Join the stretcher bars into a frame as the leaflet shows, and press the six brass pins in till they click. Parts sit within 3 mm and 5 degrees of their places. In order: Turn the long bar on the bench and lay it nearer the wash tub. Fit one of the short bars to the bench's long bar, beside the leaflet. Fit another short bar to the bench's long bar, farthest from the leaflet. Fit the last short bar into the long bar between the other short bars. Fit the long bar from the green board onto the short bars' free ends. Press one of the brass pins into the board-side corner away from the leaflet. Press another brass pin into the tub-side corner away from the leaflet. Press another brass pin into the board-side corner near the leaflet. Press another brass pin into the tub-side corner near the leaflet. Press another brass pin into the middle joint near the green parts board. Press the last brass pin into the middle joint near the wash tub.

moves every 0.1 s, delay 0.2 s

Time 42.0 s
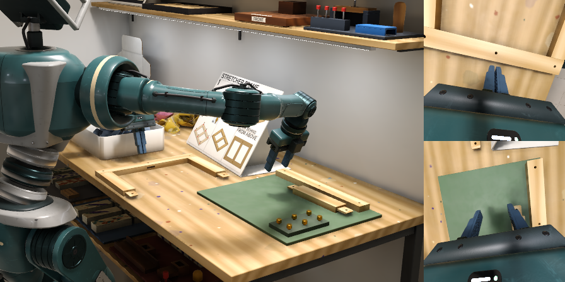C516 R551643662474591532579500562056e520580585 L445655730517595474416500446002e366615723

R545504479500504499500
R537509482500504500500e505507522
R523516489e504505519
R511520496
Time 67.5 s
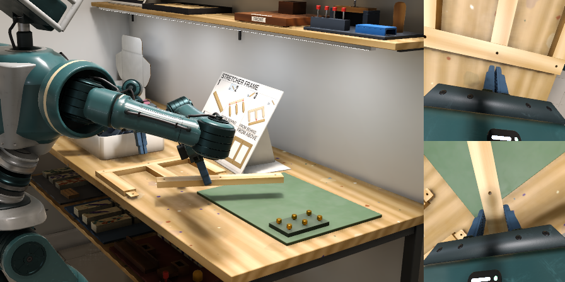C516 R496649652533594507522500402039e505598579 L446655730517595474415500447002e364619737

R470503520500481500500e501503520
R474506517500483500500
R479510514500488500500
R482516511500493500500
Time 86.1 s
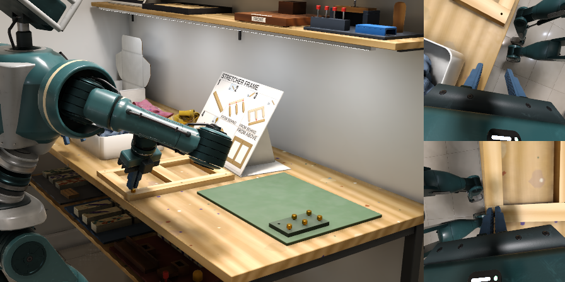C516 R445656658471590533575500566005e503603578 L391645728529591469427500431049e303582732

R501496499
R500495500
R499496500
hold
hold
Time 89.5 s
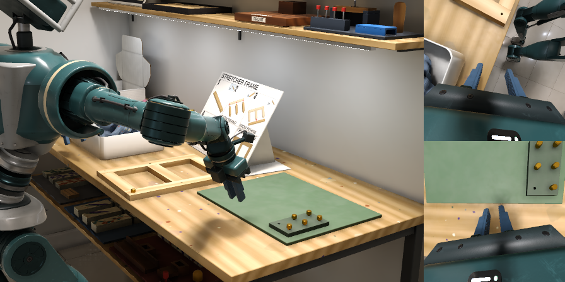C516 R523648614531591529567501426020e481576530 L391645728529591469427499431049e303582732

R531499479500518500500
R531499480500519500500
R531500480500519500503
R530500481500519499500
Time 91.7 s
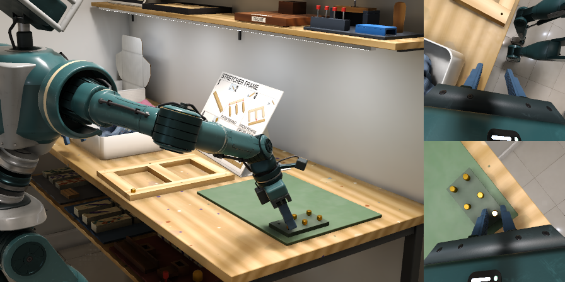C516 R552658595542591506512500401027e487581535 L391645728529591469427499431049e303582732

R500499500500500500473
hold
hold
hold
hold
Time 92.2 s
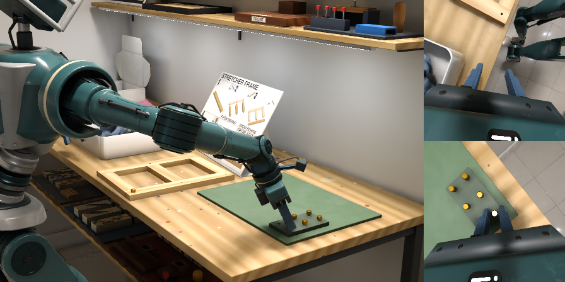C516 R552658595542591506512500401013e487581535 L391645728529591469427499431049e303582732

hold
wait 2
R500497500
R500493500
R500490500
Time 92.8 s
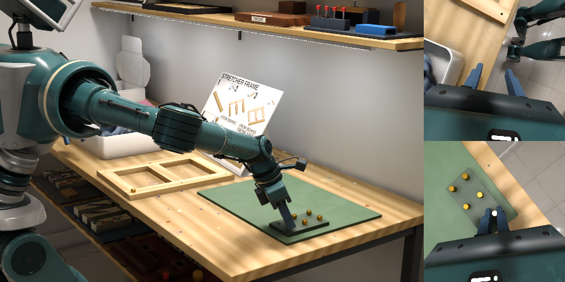C516 R552658595542591506512500401012e487581535 L391645728529591469427499431049e303582732

R499488501
R495483507500498500500
R489480515500496500500
R480485528500491500500
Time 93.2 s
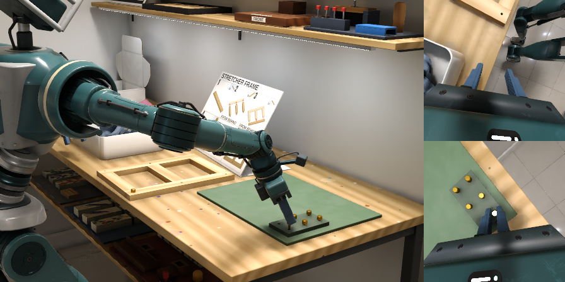C516 R552653595542590506513500401012e486579534 L391645728529591469427499431049e303582732

R471494540500487500500
R467499547500485500500
R466501549500485501500
R466500548500485501500e516509518
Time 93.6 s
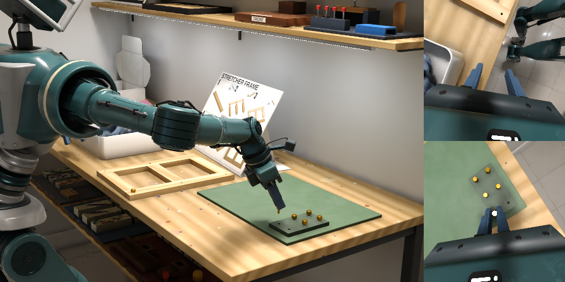C516 R542648608541590512527500404012e488581536 L391645728529591469427499431049e303582732

R465500548500485500500
R465499548500485500500
R465501547500485501500
R465500548500485500500
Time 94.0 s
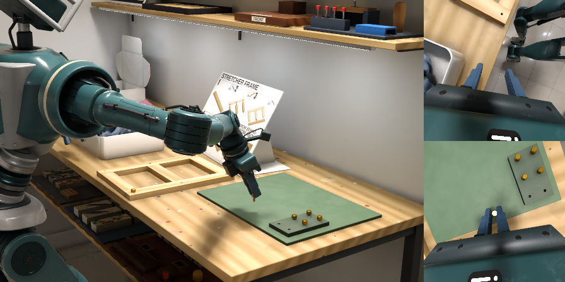C516 R530647625538590519544500410012e492584542 L391645728528591469427499431049e303582732

R464500548500485500500
R463500546500485500500e515512537
R462500544500485500500e514508538
R460499543500484500500e511511540
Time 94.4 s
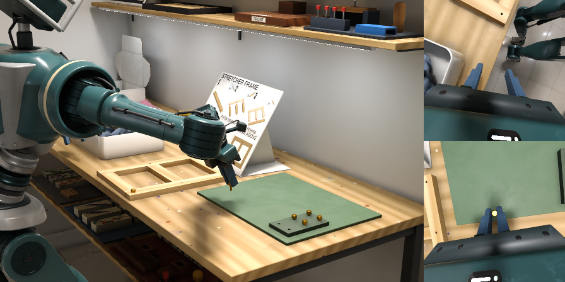C516 R515648645533591526562500422012e499590555 L391645728529591469427499431049e303582732

R457499541500484501500e509511540
R455500538500485501500
R454500536501485500500
R451500533501485500500
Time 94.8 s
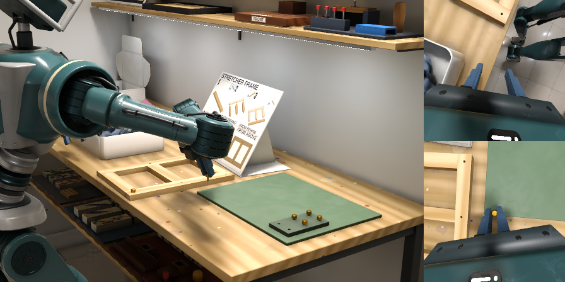C516 R498647663526591533578500438012e504595572 L391645728528591469427499431049e303582732

R449500531500484500500
R448499528500485501500
R448499526500485501500e493506545
R446500524500485500500e492504545
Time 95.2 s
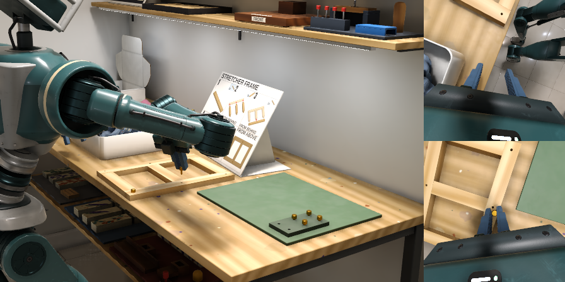C516 R475647678518591539591500459012e504600594 L391645728528591469427499431049e303582732

R445500522500485500500
R445499521500485500500
R445499521500485500500
R445500521500485501500
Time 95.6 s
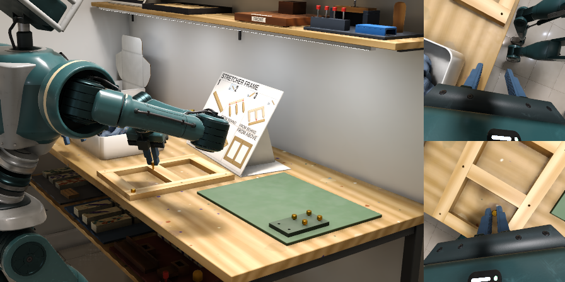C516 R453647687509591541598500479012e500603613 L391645728528591469427499431049e303582732

R445500520500485501500
R450501518501486501500
R456504516501487500500
R470511511500492500500
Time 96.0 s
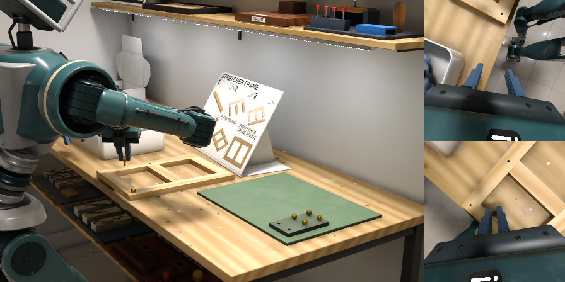C516 R430647695500591542600500501012e490605630 L391645728528591469427499431049e303582732

R484516506
R494512502
hold
R500501500
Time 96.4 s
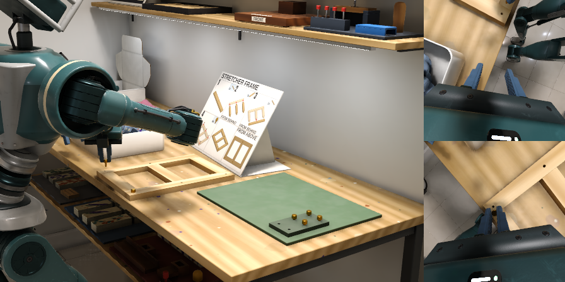C516 R419652699496591542599500510012e484608636 L391645728529591469427499431049e303582732

hold
hold
R500499502
R500500504
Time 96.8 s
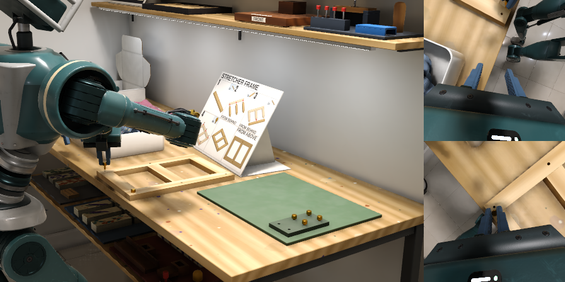C516 R419652699496591542599500510012e484608635 L391645728529591469427499431049e303582732

R499500506
R499500506
R499500505
R499501504
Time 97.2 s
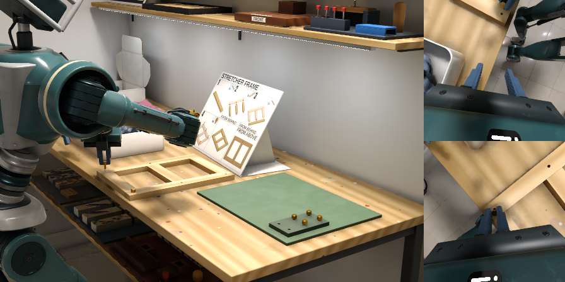C516 R418652701496591542599500510012e483608637 L391645728529591469427499431049e303582732

R500503503
R500505501
R500505500
R500505500
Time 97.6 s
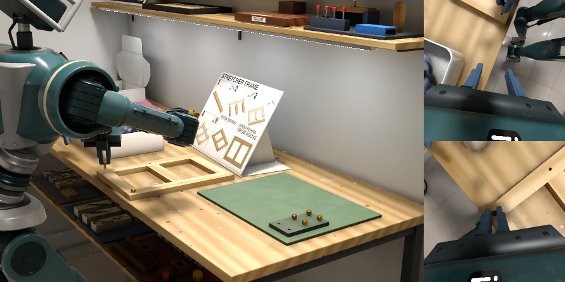C516 R418653703496591542599500510012e483608637 L391645728529591469427499431049e303582732

R500506500
R500506500
hold
hold
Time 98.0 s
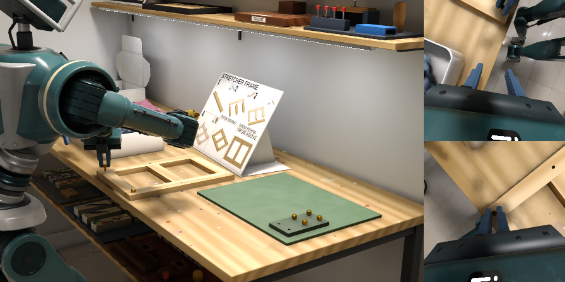C516 R418655703496591542599500510012e483609637 L391645728529591469427499431049e303582732

hold
R500501499
hold
R499501499
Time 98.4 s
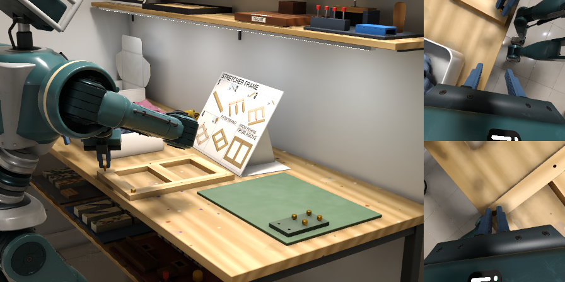C516 R418656703496591542599500510012e483609637 L391645728529591469427499431049e303582732

R499501499500499500514
hold
R500500500500500500500
hold
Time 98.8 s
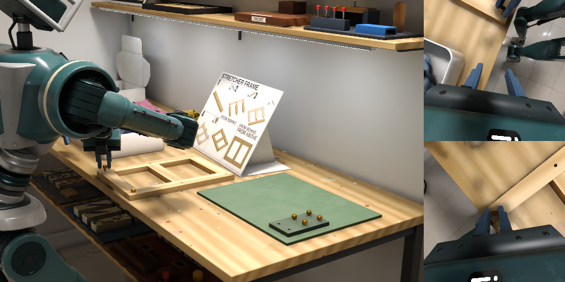C516 R418656702495591542599500511022e483609637 L391645728529591469427499431049e303582732

R500498501
R500493503
R500488504
R499490503
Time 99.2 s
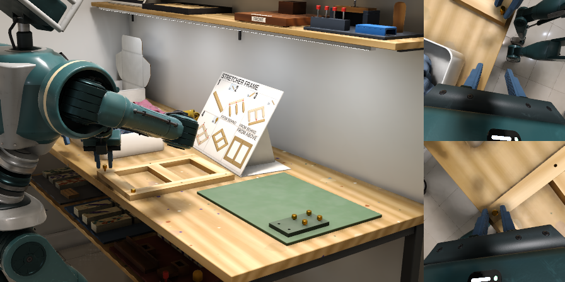C516 R418655703496591542599500511026e482609637 L391645728529591469427499431049e303582732

hold
hold
R500500500500500500482
hold
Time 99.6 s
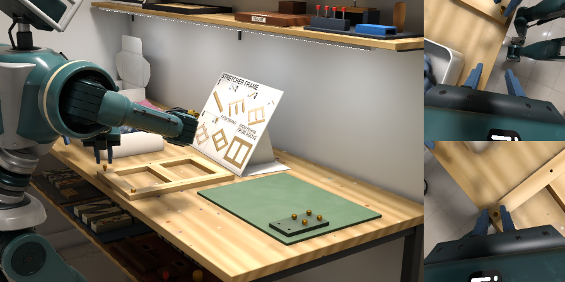C516 R418652703496591542599500511026e482608638 L391645728529591469427499431049e303582732

hold
hold
R500501500
R500504500
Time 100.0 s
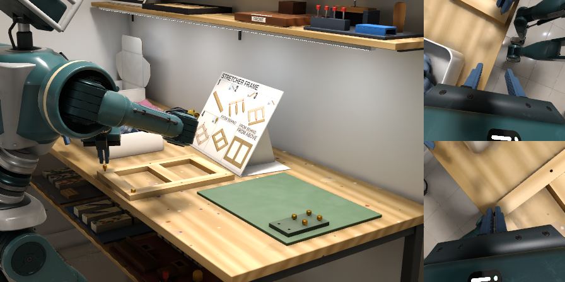C516 R418652703496591542599500511006e482608638 L391645728529591469427499431049e303582732

R501507500
R501509500
R501511500
R500511500
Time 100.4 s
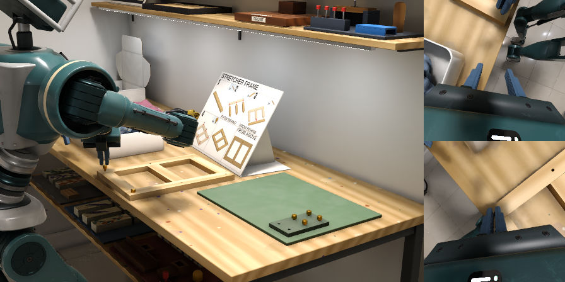C516 R418654703495591542599500511006e482609637 L391645728529591469427499431049e303582732

R501512499
R501513499e500501499
R501511499
hold
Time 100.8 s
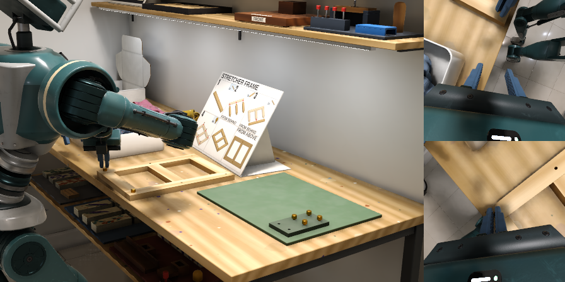C516 R418656704495590543599500511006e482609637 L391645728529591469427499431049e303582732

R501509500
R501503500
R501496500
R501495500
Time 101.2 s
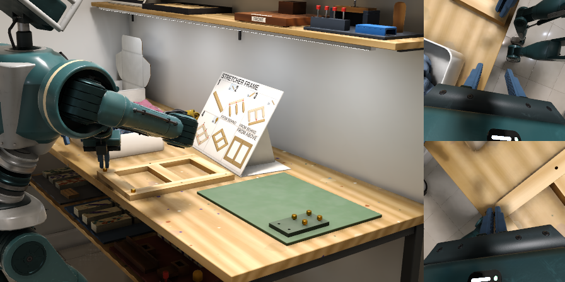C516 R418656704495590543599500511006e482609637 L391645728529591469427499431049e303582732

hold
hold
hold
R506489497500501500500
R514480494500503500500
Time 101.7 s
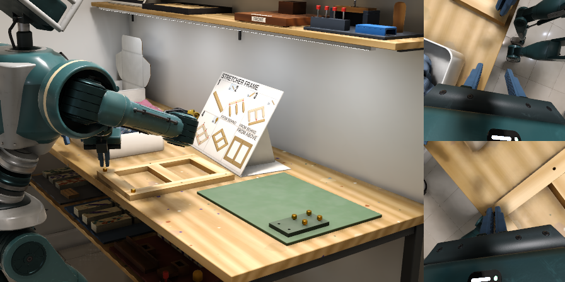C516 R418655704496591542599500511006e482608637 L391645728529591469427499431049e303582732

R531483487500508500500
R544493482500513500500 L500500500
R552498478500516500500
R553499477500515500500
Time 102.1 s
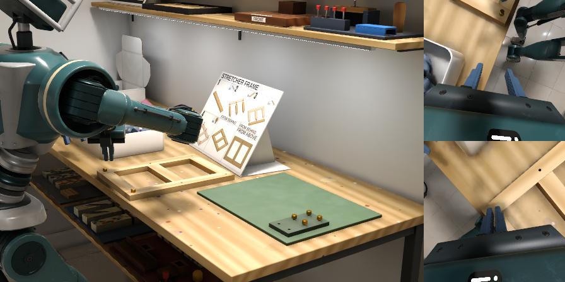C516 R424649701498591542600500506006e487605634 L391645728529591469427499431049e303582732

R553500477499515500500
R553500477499515500500
R553500477500515500500
R552500476500515499500
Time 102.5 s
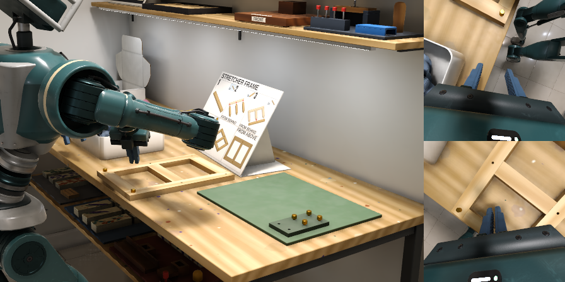C516 R449649691508591541598500481006e499604613 L391645728529591469427499431049e303582732

R552499475500515499500e512490458
R551499473500515500500e509489458
R551499472500515500500e506489457
R549500470499515500503
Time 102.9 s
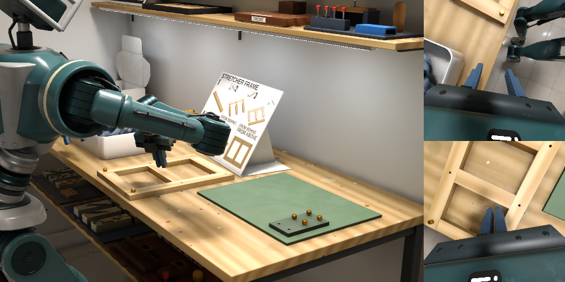C516 R470648681517590539592500460006e504600595 L391645728529591469427499431049e303582732

R548500469500515500500
R547500467500515500503
R547499466500515499500
R546499465500515499503
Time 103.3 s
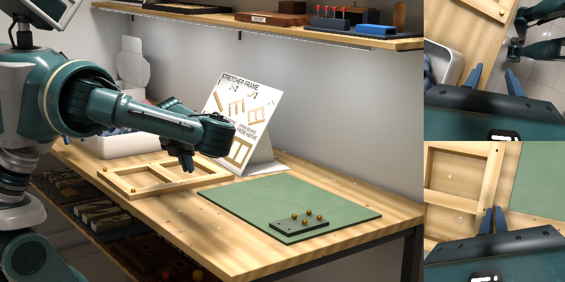C516 R488648670523591535583501444007e505598581 L391645728529591469427499431049e303582732

R545499463500515500500
R543499462500515500503
R543499461499515500500
R542499461499515500503
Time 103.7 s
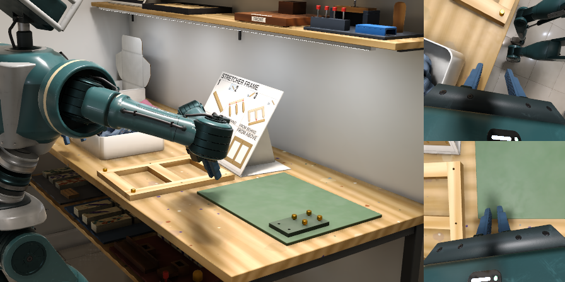C516 R508648656530591529569501427013e503594565 L391645728529591469427499431049e303582732

R542499461500515500500
R541499461500515499503
R542499460500515499500
R541499461500515500503
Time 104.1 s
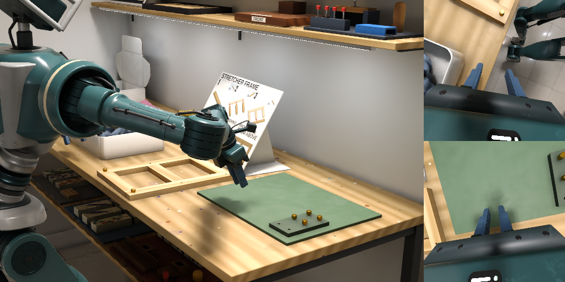C516 R528648638536591521549501413022e497588551 L391645728529591469427499431049e303582732

R541499460500515500500
R540500461500515500500
R538501464500515499500
R532504469500513500500
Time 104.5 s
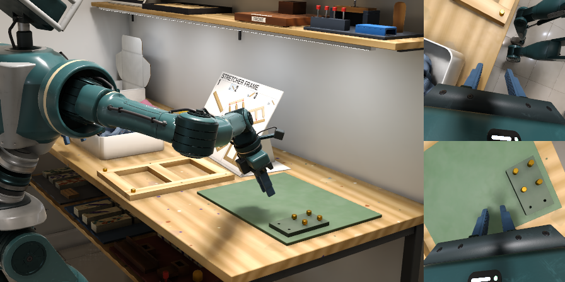C516 R545647622540591513529500404025e494586545 L391645728529591469427499431049e303582732

R522511479500508500500e500498499
R512516488499503499503
R505511496
hold
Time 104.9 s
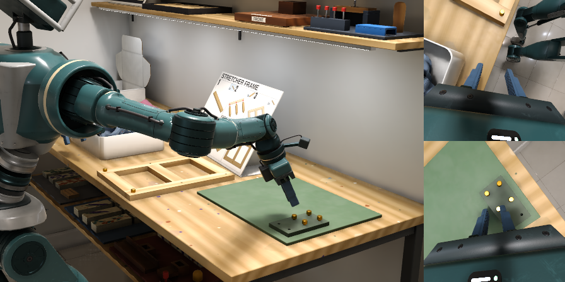C516 R557651611541591506514501401027e494585545 L391645728529591469427499431049e303582732

R500501500
hold
hold
hold
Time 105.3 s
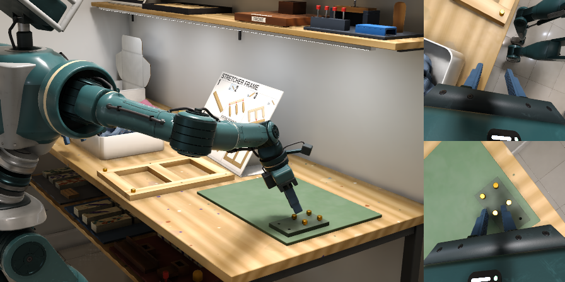C516 R557652610542590506514500401028e494586545 L391645728529591469427499431049e303582732

R499505501501500501500
R499511501
R499513500
R500511500
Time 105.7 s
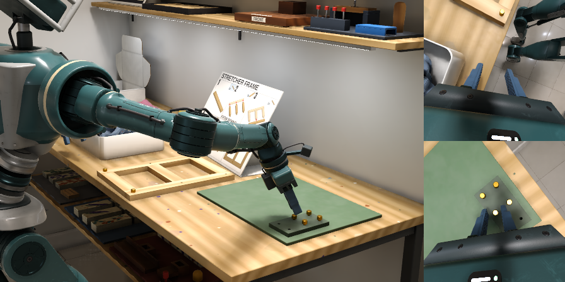C516 R557655610541591506514501401028e494586545 L391645728529591469427499431049e303582732

hold
R500503500
hold
R500500500500500500471
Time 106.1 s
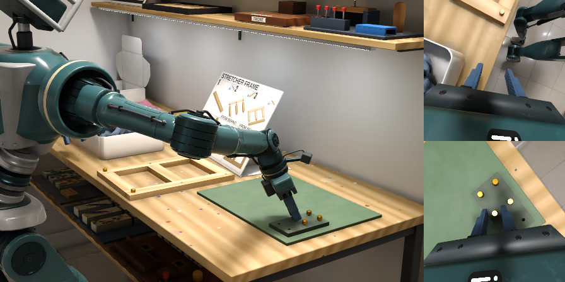C516 R557658610541591507514501401028e495587546 L391645728529591469427499431049e303582732

hold
hold
hold
hold
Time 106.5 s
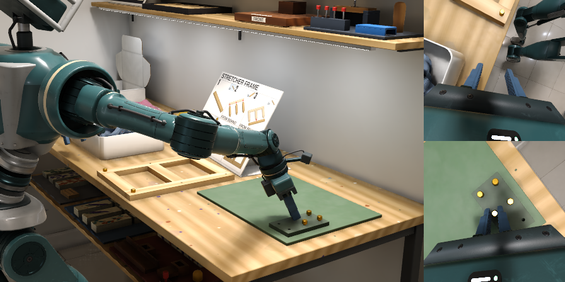C516 R557658610541591507514501401012e495587546 L391645728529591469427499431049e303582732

hold
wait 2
R500497500
R500493500
R500490500
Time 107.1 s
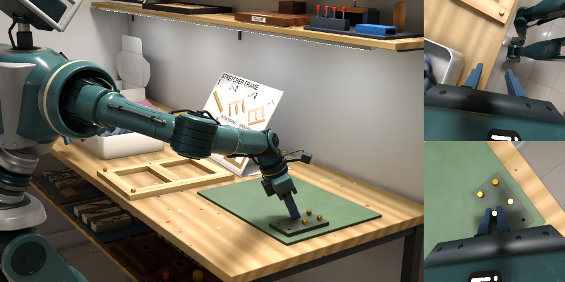C516 R557658610541591507514501401012e495587546 L391645728529591469427499431049e303582732

R499488502
R496483507500499500500
R493480515500497500500
R486485529500492500500
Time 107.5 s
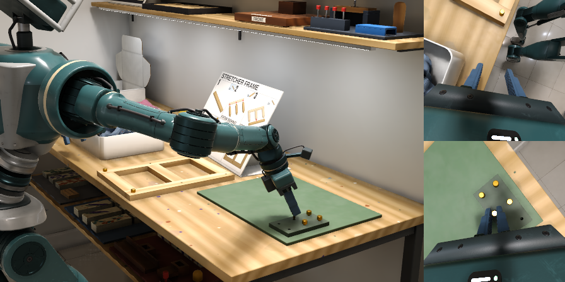C516 R557654610541591507514501401012e494586545 L391645728529591469427499431049e303582732

R479493543500488500500
R475498550499487500500
R474499551500487500500
R474499551500487500500e513505528
